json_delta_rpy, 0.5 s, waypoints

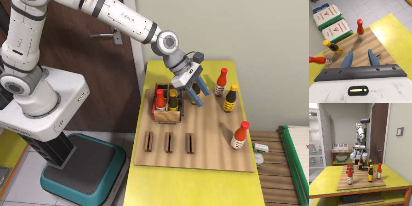R 727 128 1041, 63 -13 -77, -20 -98 0, 46. Base. Camera 780 -364 1600, -28 58 -77, 93 35 -7

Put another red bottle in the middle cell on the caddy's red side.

{"arm": {"position": {"x": 131.5, "y": -31.2, "z": -6.7}, "rotation": {"roll": -0.4, "pitch": -0.4, "yaw": -1.9}}, "base": {"forward": -0.1, "left": 0.0, "turn_left": 0.0}}
